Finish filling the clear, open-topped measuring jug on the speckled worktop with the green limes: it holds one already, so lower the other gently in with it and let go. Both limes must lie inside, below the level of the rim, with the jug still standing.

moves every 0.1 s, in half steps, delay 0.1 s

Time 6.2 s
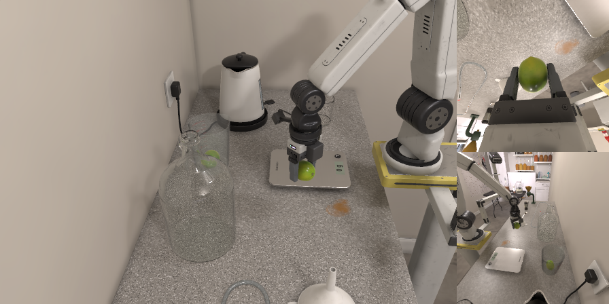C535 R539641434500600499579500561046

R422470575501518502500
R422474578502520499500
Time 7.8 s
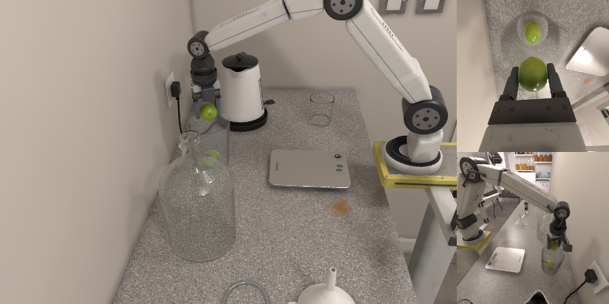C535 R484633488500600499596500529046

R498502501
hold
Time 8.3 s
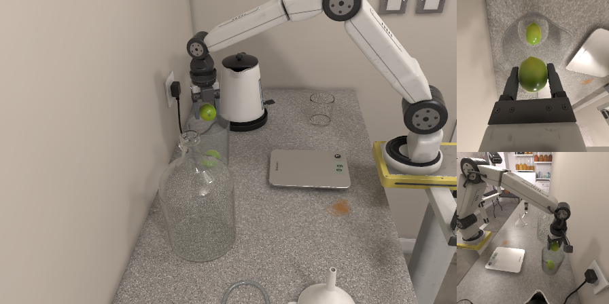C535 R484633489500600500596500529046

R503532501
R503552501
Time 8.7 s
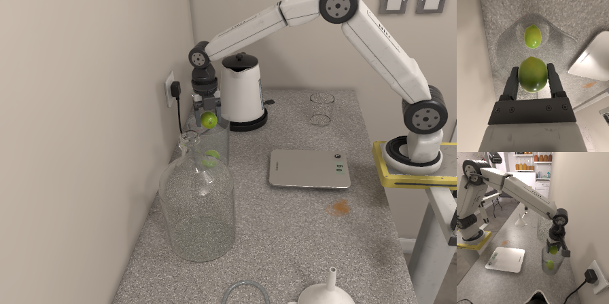C535 R484641489500600500596500529046

R500566500
R500558500
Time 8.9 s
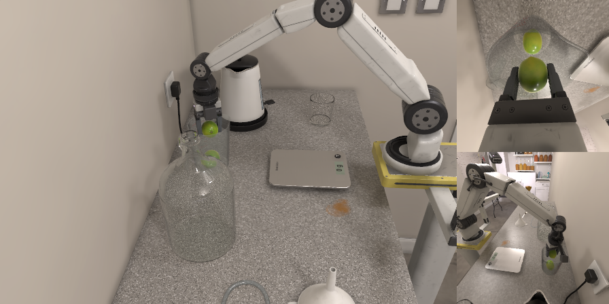C535 R484649489500600500596500529046

R500550500
R500542500
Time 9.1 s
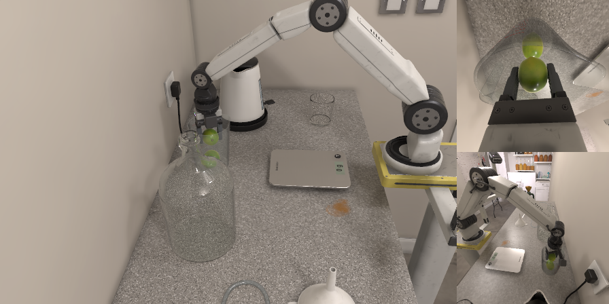C535 R484655489500600500596500529046

R500534500
R500524500
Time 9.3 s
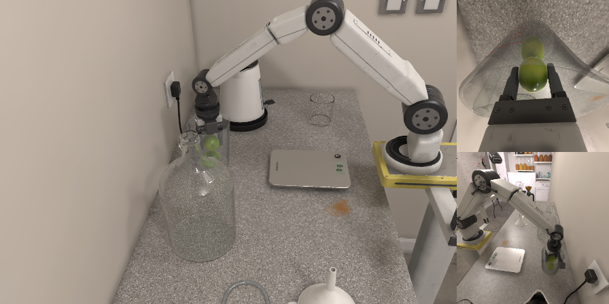C535 R484659489500600500596500529046

R500518500
hold
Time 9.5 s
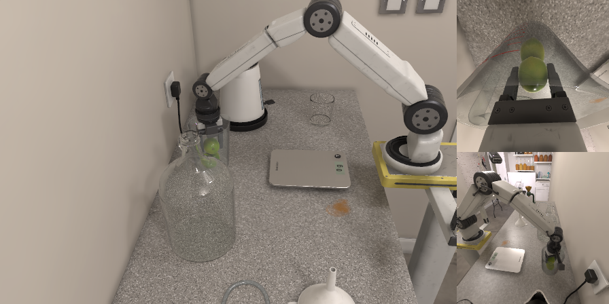C535 R484661489500600500596500529046

hold
hold
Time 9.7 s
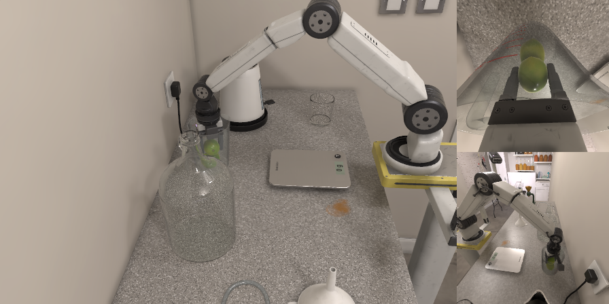C535 R484662489500600500596500529046

R500500500500500500511
hold
hold
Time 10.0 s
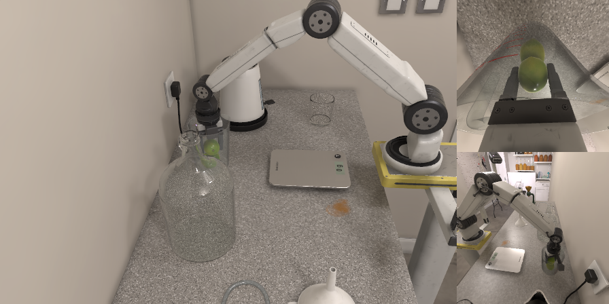C535 R484662489500600500596500529054

hold
R500494500
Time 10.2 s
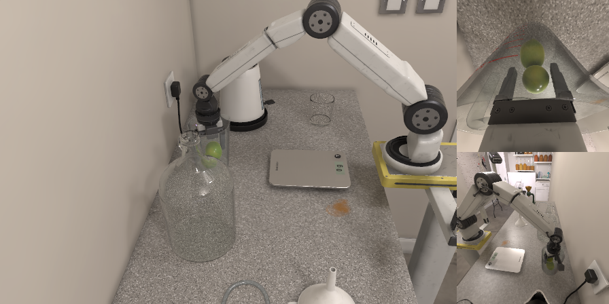C535 R484662489500600500596500529057

R500484500
R500468500
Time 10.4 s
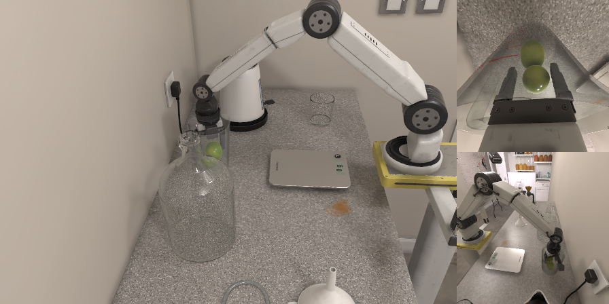C535 R484662489500600500596500529057

R500452500
R500434500
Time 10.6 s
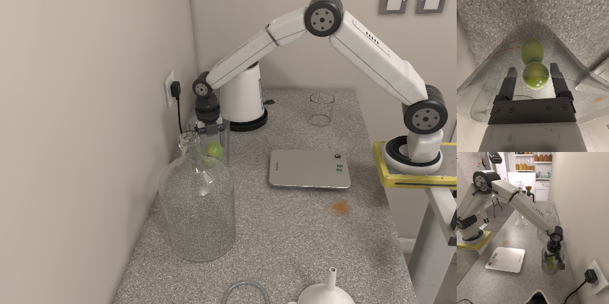C535 R484659489500600500596500529057

R500416500
R502404499500500500512
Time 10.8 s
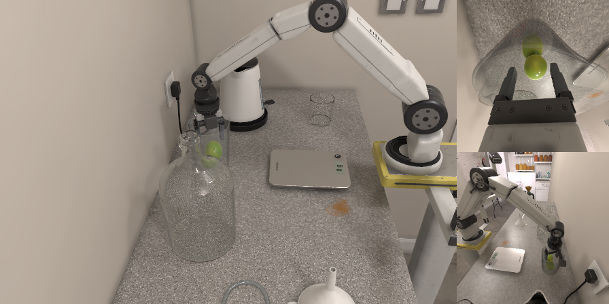C535 R484652489500600500596500529057

R504396495
R513396487
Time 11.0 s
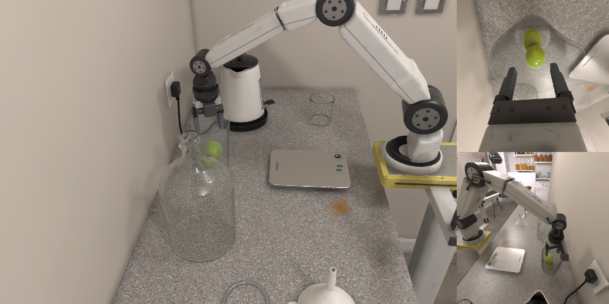C535 R484642489500600500596500529063

R526404474
R534420464
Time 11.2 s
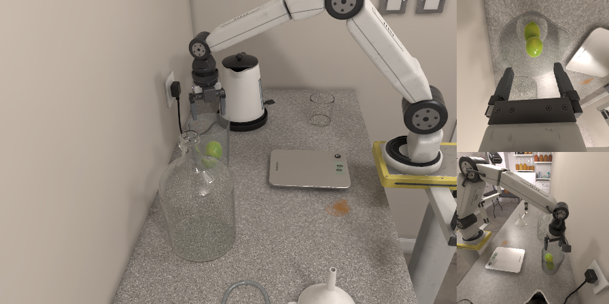C535 R485630488500600500596500529068

R538442462
R534462467
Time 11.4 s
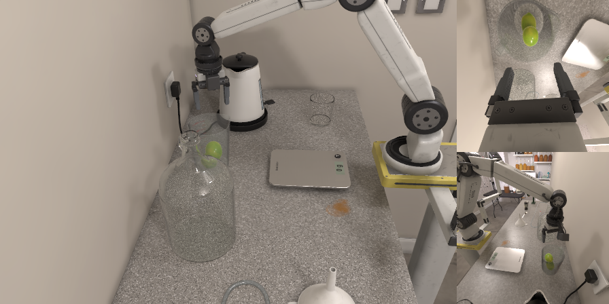C535 R490620483500600500596500529068

R526476474
R516488485
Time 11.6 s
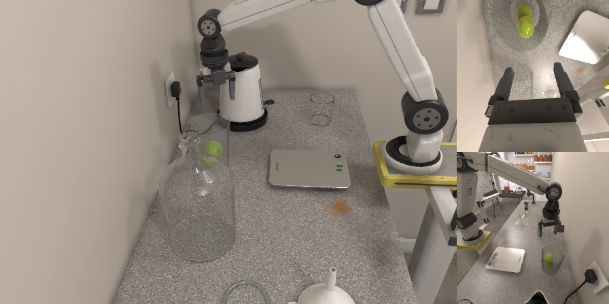C535 R493617480500600500596500529068

hold
hold
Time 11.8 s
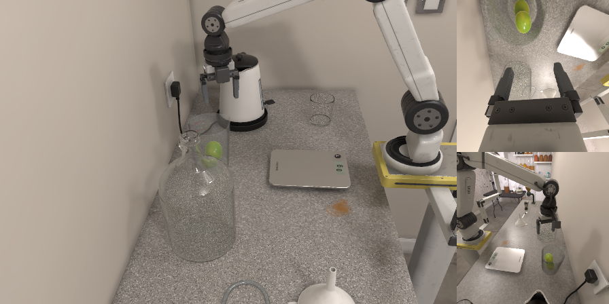C535 R495615478500600500596500529068

hold
hold
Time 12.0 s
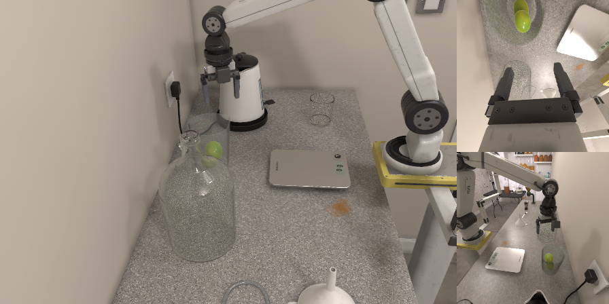C535 R495615478500600500596500529068

hold
hold
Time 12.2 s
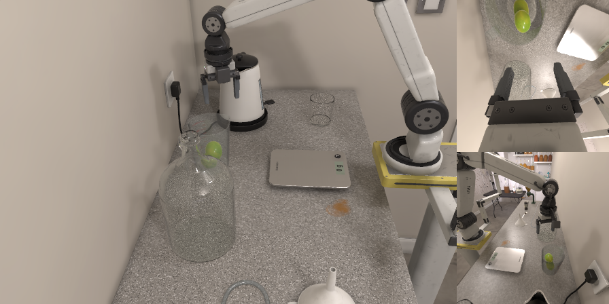C535 R495615478500600500596500529068

hold
hold
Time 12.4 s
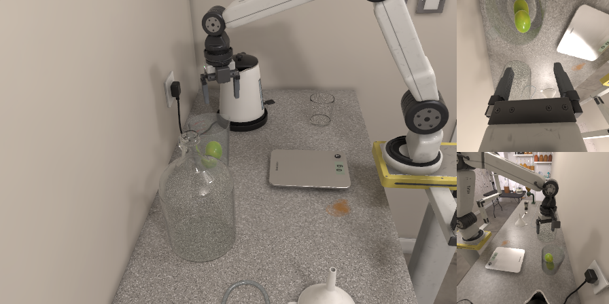C535 R495615478500600500596500529068

hold
hold
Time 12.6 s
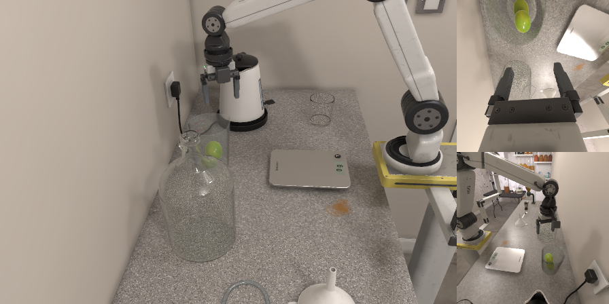C535 R495615478500600500596500529068

done
